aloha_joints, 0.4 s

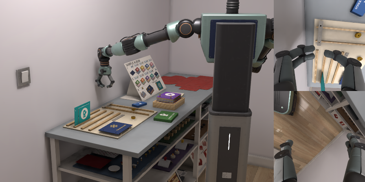R joints 37 -13 64 -10 -96 -18, 623 -115 135, 10 3 -99, 91 41 10, 126, tips 0 -81 142, 12 79 144, -12 80 144. L joints -1 71 51 76 -77 34, 326 753 147, 0 0 -100, -31 -95 0, 21, tips 0 20 130, 12 -19 131, -12 -19 131. Torso joints 815. Base. Camera -1882 234 741, 96 13 -26, 14 -99 0
[-0.016, 1.240, 0.883, 1.324, -1.349, 0.592, 0.17, 0.000, 0.020, 0.130, 0.012, -0.019, 0.131, -0.012, -0.019, 0.131, 0.653, -0.235, 1.113, -0.168, -1.671, -0.314, 1.00, 0.000, -0.081, 0.142, 0.012, 0.079, 0.144, -0.012, 0.080, 0.144, 0.815, 0.000, 0.000, 0.000]

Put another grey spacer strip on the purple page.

[-0.015, 1.239, 0.882, 1.324, -1.348, 0.591, 0.17, 0.000, 0.020, 0.130, 0.012, -0.019, 0.131, -0.012, -0.019, 0.131, 0.654, -0.235, 1.109, -0.169, -1.669, -0.313, 1.00, 0.000, -0.081, 0.142, 0.012, 0.080, 0.143, -0.012, 0.080, 0.143, 0.815, 0.003, 0.001, -0.021]
